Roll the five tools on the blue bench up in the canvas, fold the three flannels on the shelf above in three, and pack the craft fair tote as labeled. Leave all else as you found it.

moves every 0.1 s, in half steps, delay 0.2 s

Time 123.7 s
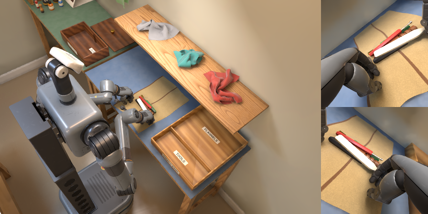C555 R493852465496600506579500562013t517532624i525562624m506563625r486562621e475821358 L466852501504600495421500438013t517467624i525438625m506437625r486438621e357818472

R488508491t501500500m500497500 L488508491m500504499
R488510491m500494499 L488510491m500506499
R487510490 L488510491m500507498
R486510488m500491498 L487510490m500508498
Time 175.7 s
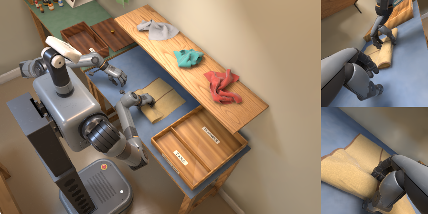C555 R493851494503600508579493561054t517506624i526577625m506577625r485575622e488806385 L453840527525596492408526528026t517475623i525432625m506432625r486432621e342784500

R499502498500500500500t500502500i499493499m500494499r501494499
Ri499493499r501494499
Ri499493499m500494499
Rm500495500r500495500
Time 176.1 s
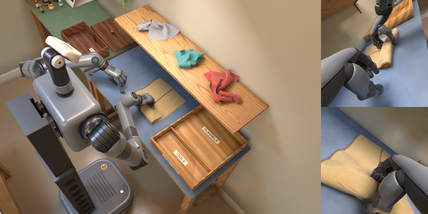C555 R493850494503600509579493561053t516503623i526572625m506573625r485570621e488806385 L453840527525596492408526528026t517475623i525432625m506432625r486432621e342784500

Ri500499500m500495500r500495500
Ri500499500m500499500r500496500
Rt500509500i500496499m500499499r500499500
Rt501513501i500494499m500497499r500498499
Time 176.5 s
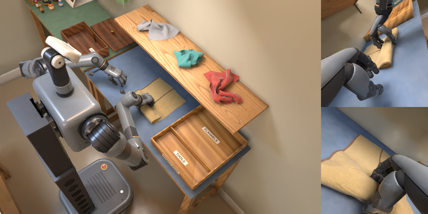C555 R493850494503600509579492561052t517502623i526571625m506571625r486567621e488806385 L453840527525596492408526528026t517475623i525432625m506432625r486432621e342783500

Rt501515500i499492498m500496499
hold
Rt500509500i500495499m500497499r500499500
Rt500509500i500495500m500496500
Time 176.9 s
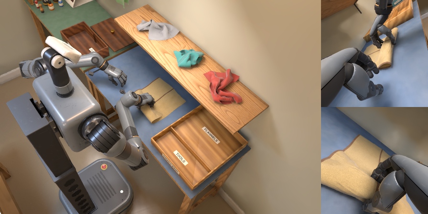C555 R493849494503600509579492561048t517505624i526569624m506571624r486567621e488806385 L453840527525596492408526528026t517475623i525432625m506432625r486432621e342783500

hold
hold
R498514497i500494499
Rt500510500m500495499
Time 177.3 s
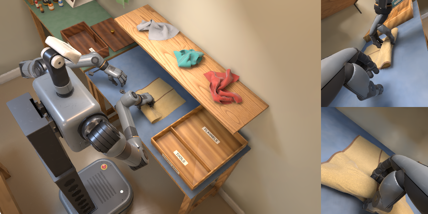C555 R493849494503600509579492561047t517506623i526569625m506571625r486568621e488806385 L452840527525596492408526528026t517475623i525432625m506432625r486432621e342783500

hold
hold
R498512497
R498508497
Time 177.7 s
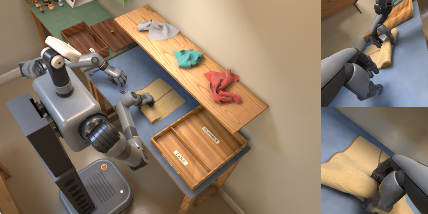C555 R493849494503600509579492561046t516506623i526569625m506571625r486568621e488806385 L452840527525596492408526528026t517475623i525432625m506432625r486432621e342784500

R499504498495500506500
R499502498492500509500t501509500
R499500498490498513500t501509500i499494499
R499500498485498516500t501510500i499493499m500494499
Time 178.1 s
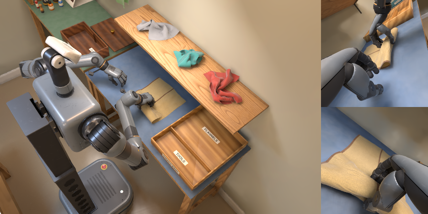C555 R494849494501600508579495561045t516508624i525568625m506571625r486568621e488806385 L453840527525596492408526528026t517475623i525432625m506432625r486432621e342784500

R500498500485500519500t501510499i499493499m500493499r500499500
R499500498483500520500t501511499i499492499m500493499r500498500
R499502498481500522500t501511499i499491498m500492499
R498502497480498523500t501512499
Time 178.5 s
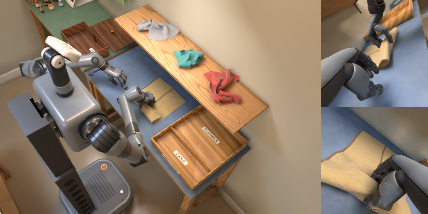C555 R493847494490599498578509562038t517512624i525565625m506568625r486567621e489805389 L453840527525596492408526528026t517475623i525432625m506432625r486432621e342783500

R496504498481498522500t501513499i499492498m500495500r500498499
R497502500483498520500t500510499i499494499m500496500e518484527
R500498500483500520500t500506499i500495500m500496500e531478527
R502498499483500520500t500506499i500495500m500496500
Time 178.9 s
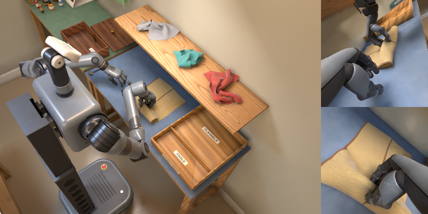C555 R492847493474595484574531560018t518524623i524557623m506560623r486564620e490803396 L452840527525596492408526528026t517475623i525432625m506432625r486432621e342783500

R501498502483500520500t500506499i500495499m500496500e522478526
R500496503485498519500t500507499i499494499m500496500e529472528
R500496500485498519500i499493499m500496500e531470524
R500496500485500519500t501509498m500495499e527472525
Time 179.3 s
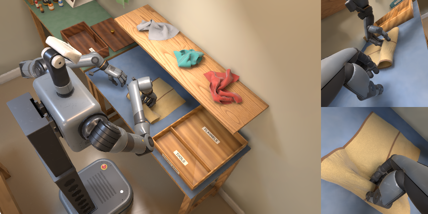C555 R492846493460587472568548555014t517525623i524555624m506556624r486564620e496798401 L453840527525596492408526528026t517475623i525432625m506432625r486432621e342784500

R501498502485500519500i499492498m500494499
R501498502485500519500t501511498i499492497e513474528
R500498500485500519500m500494498e519468528 L500500500
R502498499485500516500i499491497e521468527
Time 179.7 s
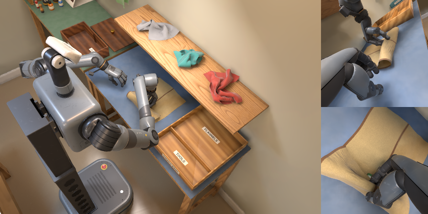C555 R492846493448577462559564549014t517524623i524554625m506555625r486564620e500792407 L453840527525596492408526528026t517475623i525432625m506432625r486432621e342784500

R500500500486500518500t501512498m500494498e516470528
R500498500486498518500e515468529
R500498500486498515500t501513498
R500500500488500514500i499491497e502478526
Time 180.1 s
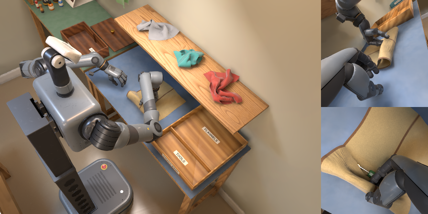C555 R491845492440566455551575542014t517523623i524553625m506554625r486564620e503787412 L453840527525596492408526528026t517475623i525432625m506432625r486432621e342784500

Rm500494497
R499500498496500505500t501514497e506488508
Rm500493497e505492504
Ri499491497r500502501
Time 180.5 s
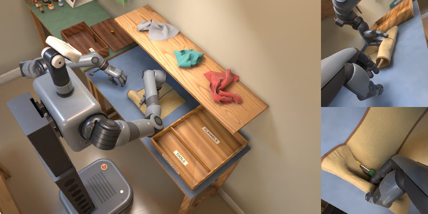C555 R491845492435558450545582537013t516523624i524552625m506554625r486562620e505781417 L453840527525596492408526528026t517475623i525432625m506432625r486432621e342784500

hold
hold
Rr500501501
hold
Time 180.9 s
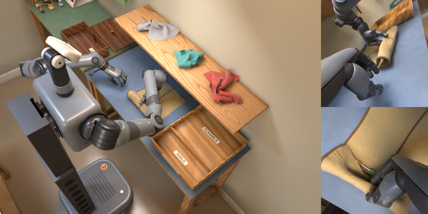C555 R491844492435557450544582536013t516523624i524552625m506554625r486562620e505781417 L453840527525596492408526528026t517475623i525432625m506432625r486432621e342784500

hold
R501500502503500498500r500499500
R502498503505500494500
R506494505507500490500
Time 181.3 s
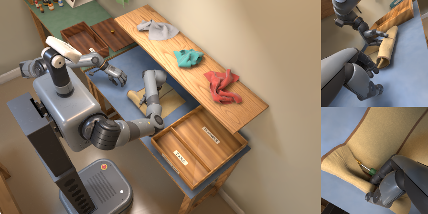C555 R491845492435558450544582537013t516523624i524552625m506554625r486562620e505781417 L453840527525596492408526528026t517475623i525432625m506432625r486432621e342784500

R510492507509502488500
R510492507510500487500
R510492507512500486500t501515497
R510492507512500486500
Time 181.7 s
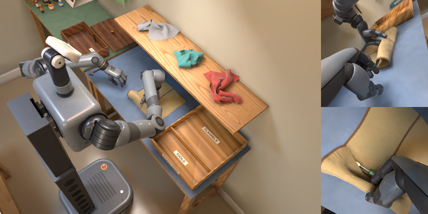C555 R493844494440565454551576541013t516523624i524552625m506553625r486561620e506781415 L453840527525596492408526528026t517475623i525432625m506432625r486432621e342784500

R509492508510500487500
R510494507510500487500i499491497
R510494507512500486500
R509494508512500486500
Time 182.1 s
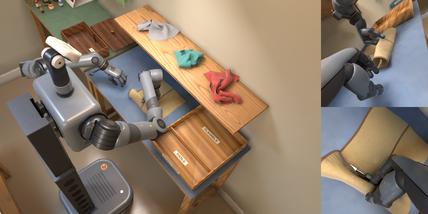C555 R495843495447575460558567547013t516523624i524552625m506553625r486561620e508782412 L453840527525596492408526528026t517475623i525432625m506432625r486432621e342784500

R509496508510502487500i499491497
R510500507509502488500
R509502506507500490500
R508504507508500491500m500493498
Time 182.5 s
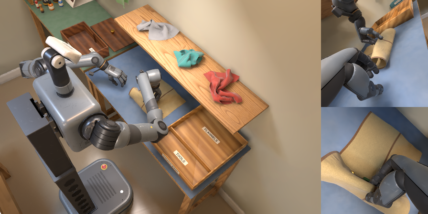C555 R498842497455583466565556552013t516522624i524551625m506553625r486561620e509782410 L453840527525596492408526528026t517475623i525432625m506432625r486432621e342784500

R509506508508500491500
R509506506507500490500t502516497
R509504506507500490500i499491497m500493497
R508504507507500492500
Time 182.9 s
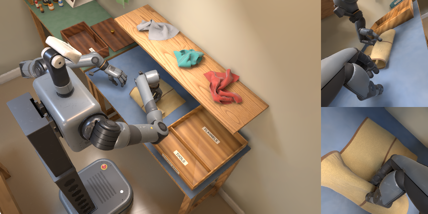C555 R500843499461587471568549555013t516522624i524551625m506553626r486561620e510783408 L453840527525596492408526528026t517475623i525432625m506432625r486432621e342784500

R509504508507500492500t502517497
R509506506507500492500i499491497m500493497
R507504502505500494500
R504502502504500495500
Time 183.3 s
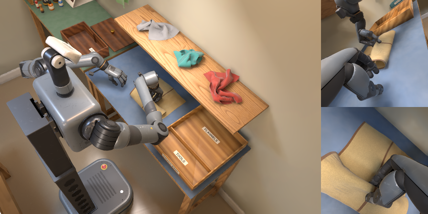C555 R502845501467591476571540557013t516521624i524550625m506552626r486561620e510783407 L453840527525596492408526528026t517475623i525432625m506432625r486432621e342784500

hold
hold
R500500500
hold
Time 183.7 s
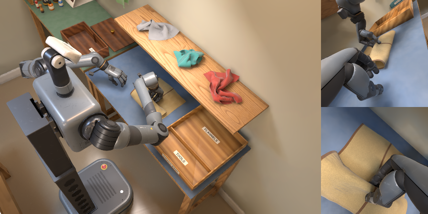C555 R503845501469593478572538558013t516521624i524551625m506552626r486561620e510783407 L453840527525596492408526528026t517475623i525432625m506432625r486432621e342784500

hold
R501502502
R505504504
R508506507498500501500
R510508507498500504500
R512510509498500504500
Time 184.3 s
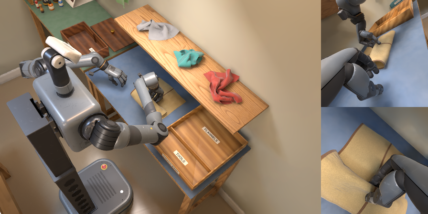C555 R504846502469592478572538558013t516521624i524551625m506552626r486561620e510783407 L453840527525596492408526528026t517475623i525432625m506432625r486432621e342784500

R510508507
R508508507498500501500
R509510506497500502500
R508510507
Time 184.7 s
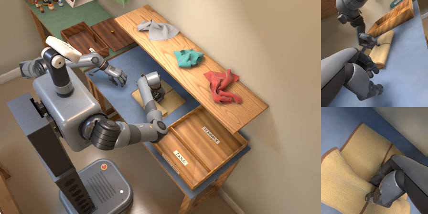C555 R506848504467591476571541557013t516521624i524551625m506552626r486561620e509783410 L453840527525596492408526528026t517475623i525432625m506432625r486432621e342784500

R508508507500500503500
R506508505500500503500
R505506504498500501500
R504504502
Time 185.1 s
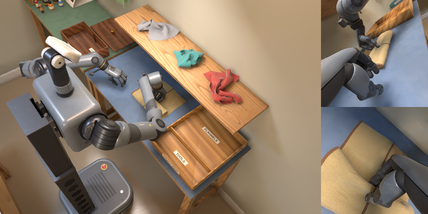C555 R507850505465590475570543556013t516521624i524550625m506552626r486561620e508782412 L453840527525596492408526528026t517475623i525432625m506432625r486432621e342784500

hold
hold
hold
hold
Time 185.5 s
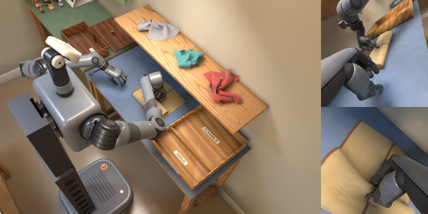C555 R508850505465590474570544556013t516521624i524551625m506552626r486561620e507782413 L453840527525596492408526528026t517475623i525432625m506432625r486432621e342784500

Rt502515497i500495498m500498498r500502500
R500498500t501505499i501513502m500511500r499510501
R500498500502500499500t501494499i502524501m500526501r498517501e508494497
R500496500505500496500t500490500i502526500m500523500r499514500e508496494
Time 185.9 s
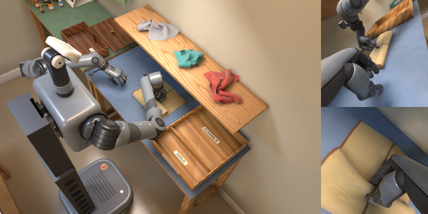C555 R508850505465590474570544556013t516522624i524552625m506553626r486562620e507782413 L453840527525596492408526528026t517475623i525432625m506432625r486432621e342784500

R502494499504500495500t500488500i502519498m500514498r499511500
R500496500504500495500t500494500i501513498m500512498
R501494502504500495500i501509498m500507498
R500490500504500495500i500503500m500504500
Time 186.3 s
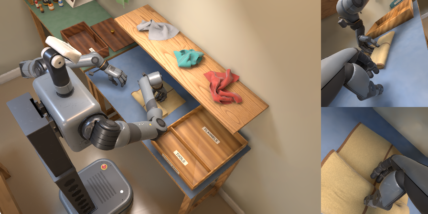C555 R508849505468592476572540557046t517514624i526578625m506576625r485579621e508781412 L453840527525596492408526528026t517475623i525432625m506432625r486432621e342783500

R499484498505500494500
R499478498507500492500i500498501
R499474498508500491500
R495474496509500488500
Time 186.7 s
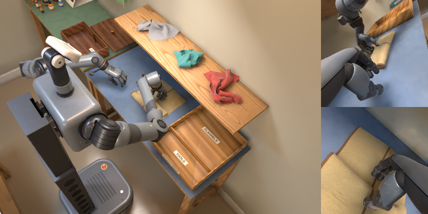C555 R508847506472594479573535559053t517512624i527583625m506582625r484581621e509782410 L453840527525596492408526528026t517475623i525432625m506432625r486432621e342784500

R492478493510500487500
R487482490514502485500
R485488486515502484500
R482494483515500481500
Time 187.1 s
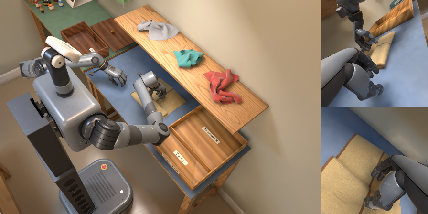C555 R507842505480597487576524561052t517512624i527581625m506581625r484581621e511782406 L453840527525596492408526528026t517475623i525432625m506432625r486432621e342784500

R480496483517500480500
R480498483517500480500
R480498483517502480500e501510474
R478498481517502480500
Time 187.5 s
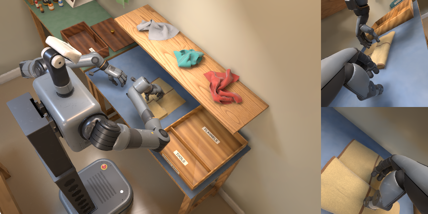C555 R504840502495600499579505562052t517512624i527581625m506581625r484581621e511785400 L453840527525596492408526528026t517475623i525432625m506432625r486432621e342784500

R478498481518500481500
R478500481517500482500
R478498481517500480500
R480498483517502480500
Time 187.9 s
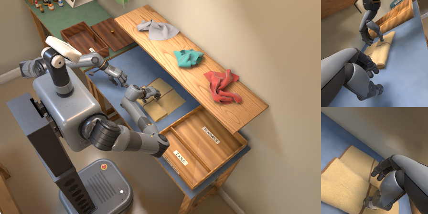C555 R500840498509599513578485560052t517512624i527581625m506581625r484581621e511788394 L453840527525596492408526528026t517475623i525432625m506432625r486432621e342784500

R481500485517500482500
R483500488512500486500
R491500492507500490500
R495500496504500495500
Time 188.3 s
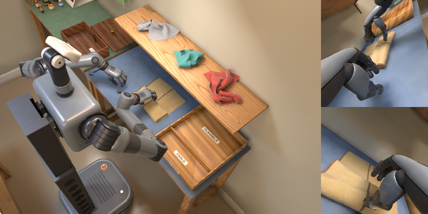C555 R496839495523594524575467557052t517512624i527581625m506581625r484581621e509791390 L453840527525596492408526528026t517475623i525432625m506432625r486432621e342784500

R499502498502500499500
hold
R500500500
hold
